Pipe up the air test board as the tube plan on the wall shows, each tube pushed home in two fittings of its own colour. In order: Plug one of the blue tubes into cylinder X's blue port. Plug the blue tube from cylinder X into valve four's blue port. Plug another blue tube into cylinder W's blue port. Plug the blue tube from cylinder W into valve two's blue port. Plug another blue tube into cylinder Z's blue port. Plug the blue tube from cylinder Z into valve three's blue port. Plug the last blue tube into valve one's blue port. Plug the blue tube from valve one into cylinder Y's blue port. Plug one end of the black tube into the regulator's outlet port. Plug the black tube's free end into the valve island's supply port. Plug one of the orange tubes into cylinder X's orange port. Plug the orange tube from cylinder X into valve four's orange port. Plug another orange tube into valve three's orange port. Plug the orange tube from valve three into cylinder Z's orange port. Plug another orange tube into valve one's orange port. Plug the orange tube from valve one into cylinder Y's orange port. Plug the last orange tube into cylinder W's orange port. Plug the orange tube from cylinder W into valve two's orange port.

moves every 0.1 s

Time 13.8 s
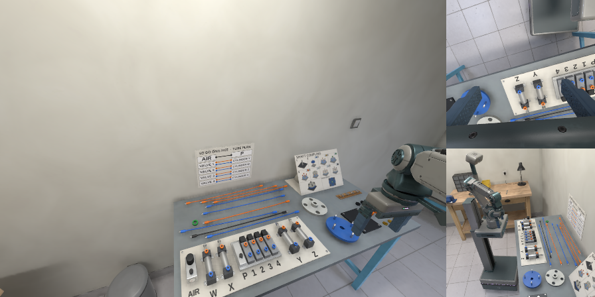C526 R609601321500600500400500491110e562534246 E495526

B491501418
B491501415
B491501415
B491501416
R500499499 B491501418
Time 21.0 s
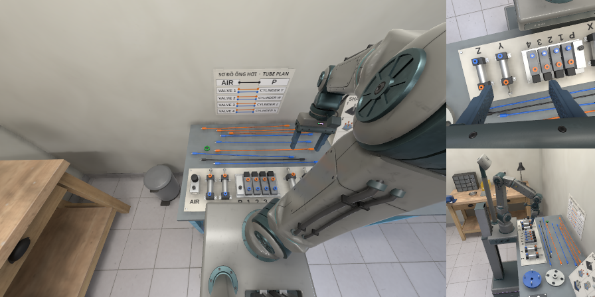C554 R570613330495595471401500516076e540518275 E500554

R439528520488536504494
R440527520489538506500
R440527520489539508493e465519548
R440527521490539510500e472519541
R440528522492539511494e478517533
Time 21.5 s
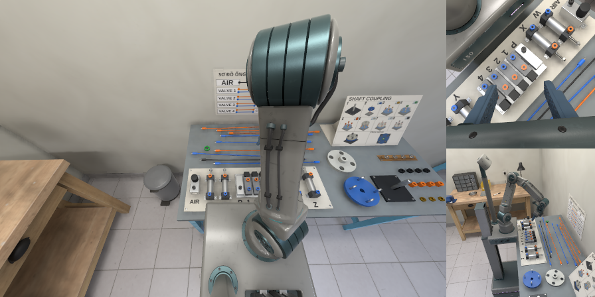C554 R540627339464586464430501571063e520526301 E500554

R441527521494539512500e485515525
R441527522495539513493
R439527522497538513500
R439529523498536511496
R440534522500526508500e475516514
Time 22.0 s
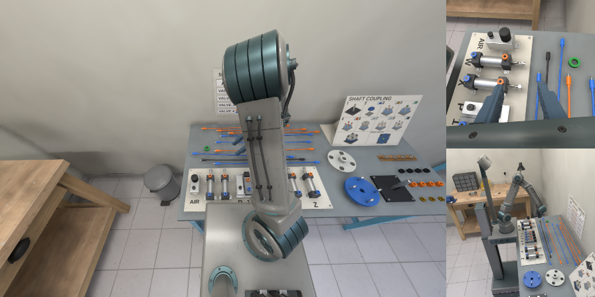C554 R510642349433573490487501599046e512532310 E500554

R443540521501515504500e467525521
R452552517e465536531
R465559513501502501500e469545537
R482560508e477549539
R492553505e484545534
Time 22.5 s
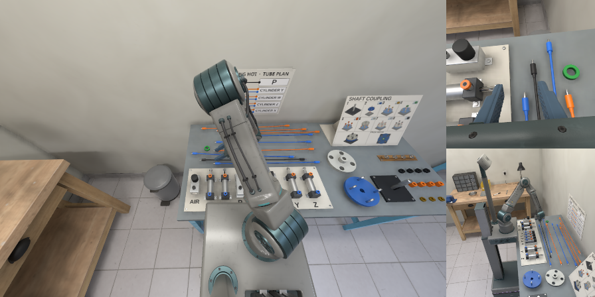C554 R489668356429571499500501600046e497551326 E500554

R498539502
R500524501
R500511501
hold
hold
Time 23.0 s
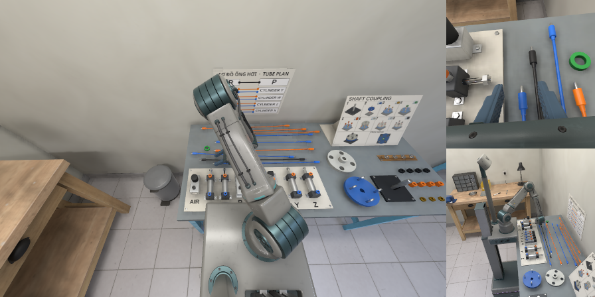C554 R489680357429571500500500600046e495561333 E500554

hold
hold
R502504500500500500476
R503509500
R504516500
R504519500
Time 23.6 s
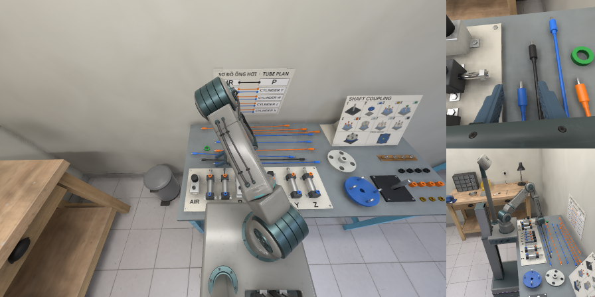C554 R490684357429571500500501600045e495564335 E500554

R503517500
R501512500
R500507500
R500503500500499500478
hold
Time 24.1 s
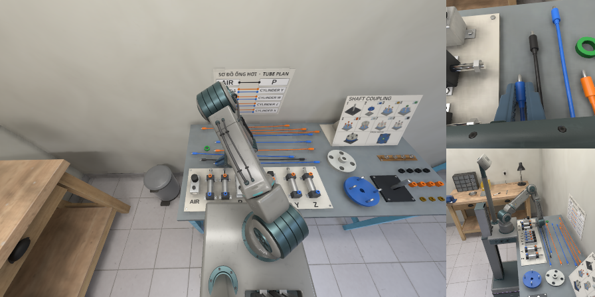C554 R490688357429571499500501600013e495569339 E500554

hold
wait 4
R500498500
R500495500e497497497
R500490500
R500484500500501499500
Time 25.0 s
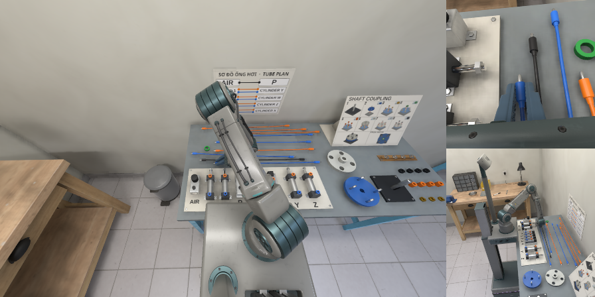C554 R490687357429571499499500600013e495568338 E500554

R500472500500502495500
R500462500500504490500
R499460499499506481500e486448442
R499464499498509474500e481452431
R498468500497510470500e480461428
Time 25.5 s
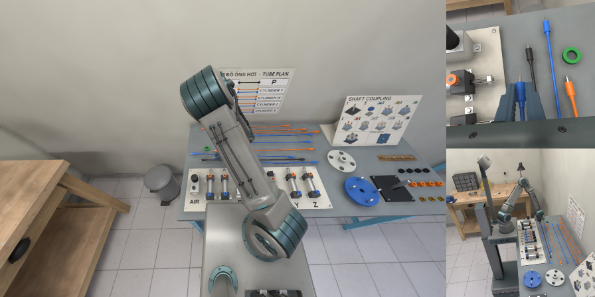C554 R490670357448585503508501600013e490547317 E500554

R499471503496511469500e479475435
R497477509495512469500e467497448
R493483514494514471500e453518460
R489491509494519475500
R489497498494523479500
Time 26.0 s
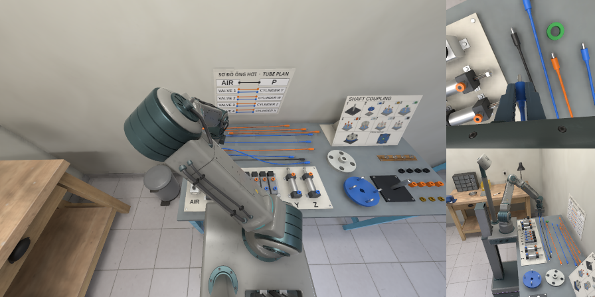C554 R488660360494600501531501595013e474547292 E500554

R497501477492523480500
R505503460489521479500
R509503452486519478500
R509502452484518477500
R509502454482517478500e477535492
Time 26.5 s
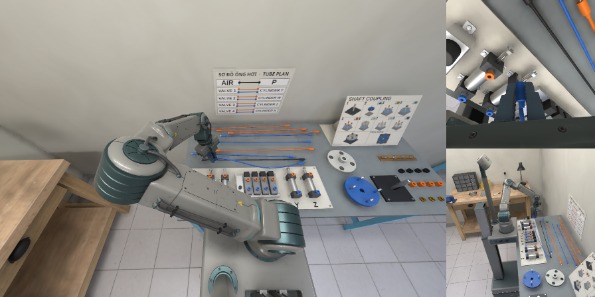C554 R489661343527594479562500578013e458562281 E500554

R510503453480517479500
R514504449480517481500
R518504446481516484500
R521505447487511491500
R522506453494506496500
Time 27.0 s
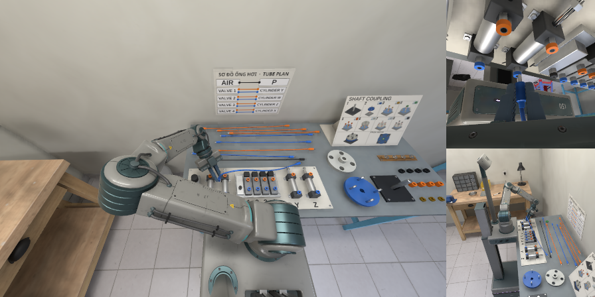C554 R495662320542573445580500560013e451573279 E500554

R519505466
R513504480
R506502492
hold
hold
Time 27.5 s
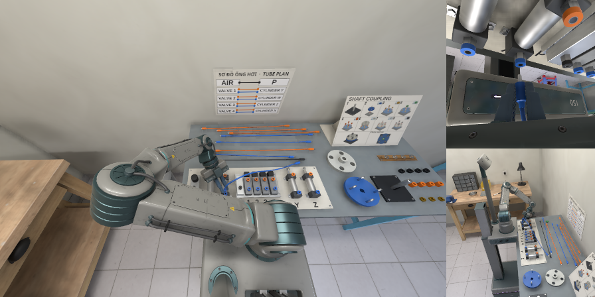C554 R502664308541571442581500558013e451572274 E500554

hold
hold
R502503500e497506500
R503506500e496509501
R502508500500500499500e496509501
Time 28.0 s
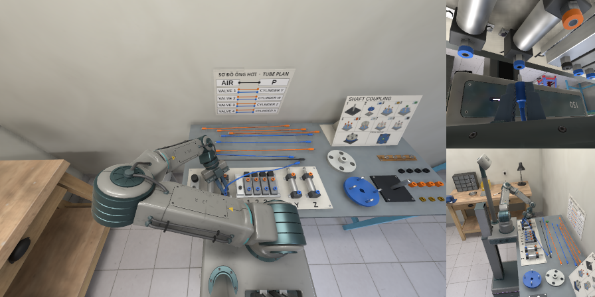C554 R503666308541571442581500558013e451574275 E500554

R501508500
R501507500
R501506500
R500506500
R500507500
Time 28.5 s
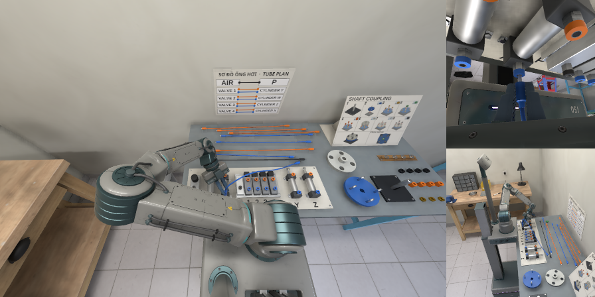C554 R503669308542570442581499558013e450576276 E500554

R500507500
R500508500
R501511500
R501513499
R502515498
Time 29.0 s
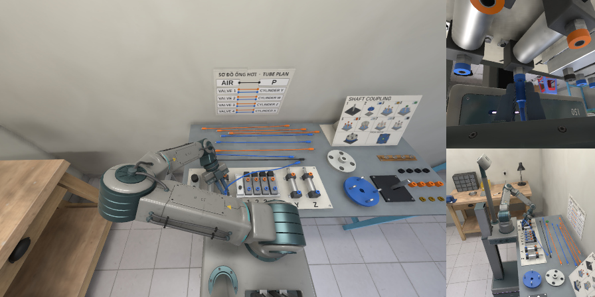C554 R503671308542569441582500558012e449578278 E500554

R502516498
R502514498
hold
R501508499
R501504500
R501502500
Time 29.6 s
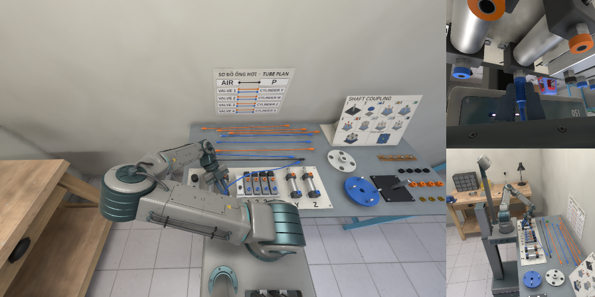C554 R503672308542569441582499558012e449579278 E500554

R501500500
R500499500
hold
hold
R500499501501500500512
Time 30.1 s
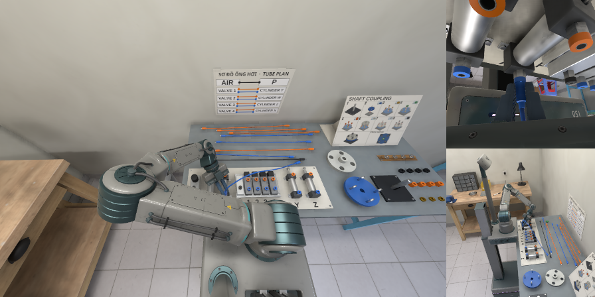C554 R503672307542570442581499558012e449578277 E500554

hold
hold
R500500500
R498499502
R495497507
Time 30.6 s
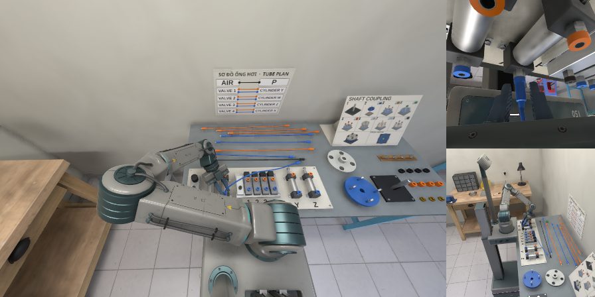C554 R502671308542571443581499558024e449578277 E500554

R489491516
R483482525
R479468531502500502503
R479453533505500504500e512474500
R490449536509495508500
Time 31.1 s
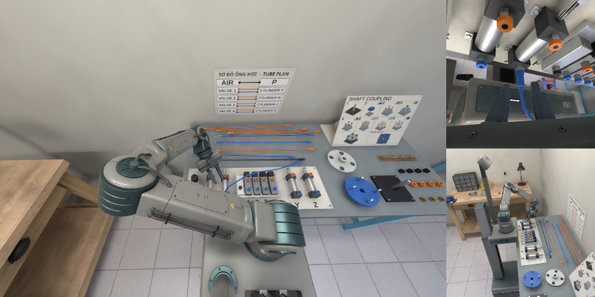C554 R494659320540573445581499558027e452571279 E500554

R507457541514487512500
R522473544515477515500
R530488540513470515500
R532498535511465514503
R532502531508463513500
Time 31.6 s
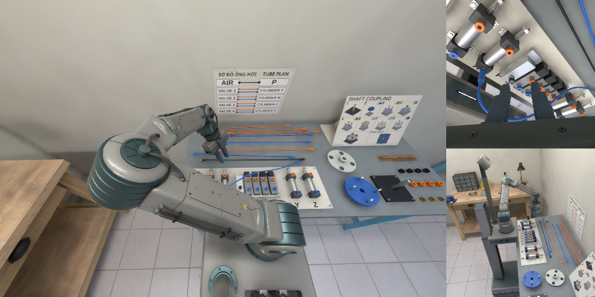C554 R503647340535591478553500585031e464552277 E500554

R531502529506463514500
R531502529504463514500
R530502529502463514500
R530501528500463514500
R531501527499463513503
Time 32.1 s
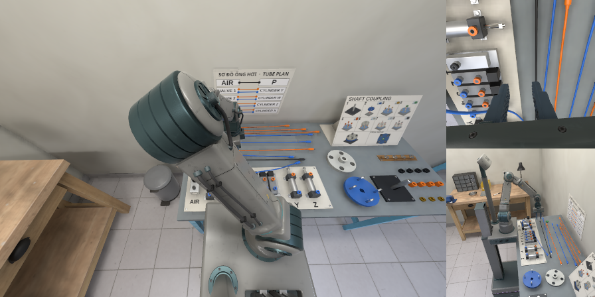C554 R518648354518598500492501600030e488534289 E500554

R532501528498462512500
R533501526497461509500e543494535
R534501525496461507500
R535501521496461504500
R536501518497460503500
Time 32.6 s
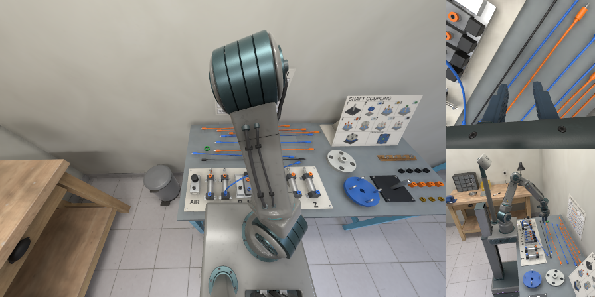C554 R534648367501600500432501574033e510530305 E500554

R538502515499460501503
R539502512500460500500
R539502509500460500500
R540501505500460500500
R541501502500460500500e526502509
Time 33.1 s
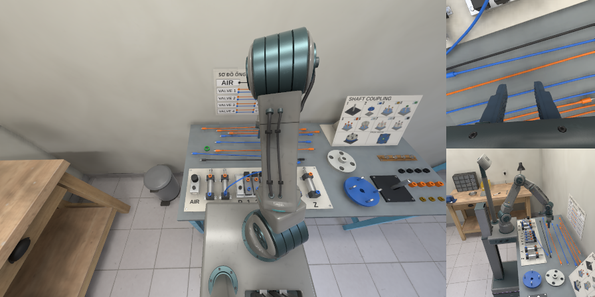C554 R553649373500600500401500514036e525531314 E500554

R541502499500460500500
R541502496500460500503
R542502493500461500500
R544502489500461500500
R543502486500460500500
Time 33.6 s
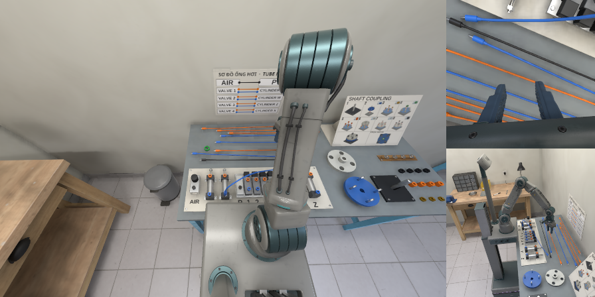C554 R574650370500600500414500448039e539532316 E500554

R543502485500460500500
R543501484500460500500
R542503485499461497503
R538505486497462493500
R532508488496464486500
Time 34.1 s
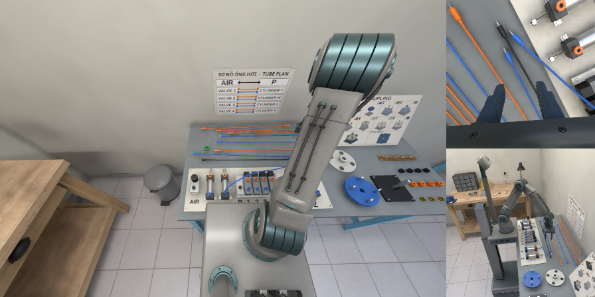C554 R595651363504600499466500406042e552532314 E500554

R526509491496468479500e484502508
R522512493497471473500
R518515495499474470500
R515519496502478470503
R510522497505483472500
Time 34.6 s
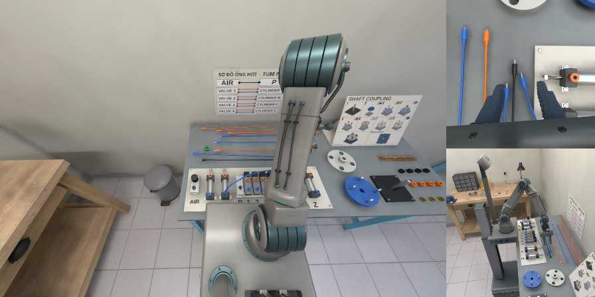C554 R606657359540591504511500401044e537537323 E500554

R506523498506486474500
R505527500505489479500
R504535501504493485500
R503536500503497492500e473563530
R501528500e490538517
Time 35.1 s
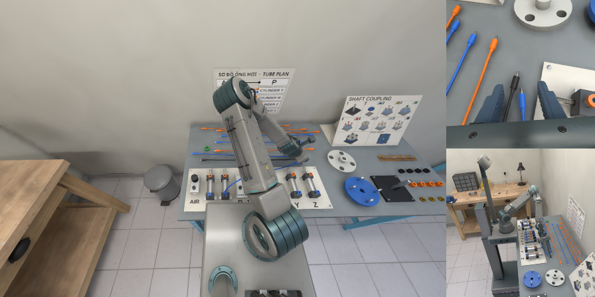C554 R609674358567571521530499405045e507571345 E500554

R500514500e499516507
Re499506502
R500501500
hold
hold
